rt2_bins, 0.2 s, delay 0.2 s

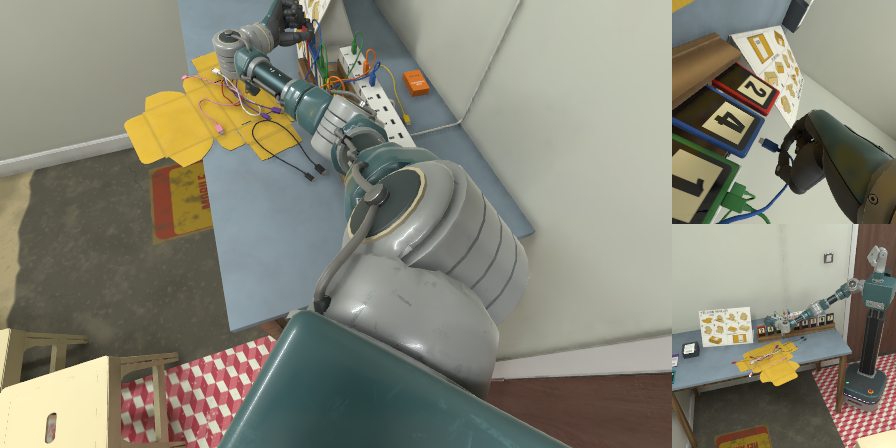R 469 -707 1000, -74 -67 -9, 67 -74 2, 0, tips 17 38 107, 19 51 108, 7 45 63, -10 43 56, -22 42 51. Base. Head -63 62. Camera 83 -63 1424, 21 -41 -88, -89 -46 0

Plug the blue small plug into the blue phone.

0 128 129 128 129 127 130 254 128 128 128 128 128 128 128 128 128 128 128 128 128 128 128 128 128 128 128 128
